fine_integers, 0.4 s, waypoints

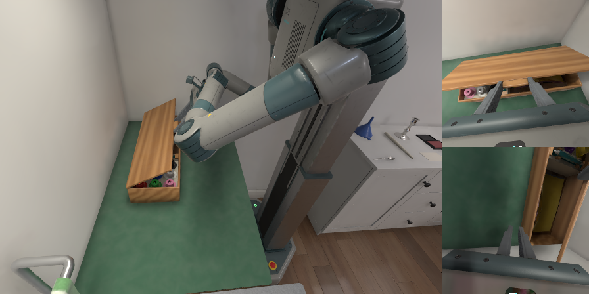R 367 -329 909, 30 1 -95, 95 0 30, 16. L 453 -150 983, 59 0 -81, 0 -100 0, 70. Camera 429 639 1546, -17 -74 -65, -98 13 12
36653,-32943,90899,20540,20596,3269,1640,45259,-14995,98260,-29837,1,-9806,6995

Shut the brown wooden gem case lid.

36647,-32956,90897,20538,20593,3269,1640,43388,-14891,94744,-29693,25,-10153,6498
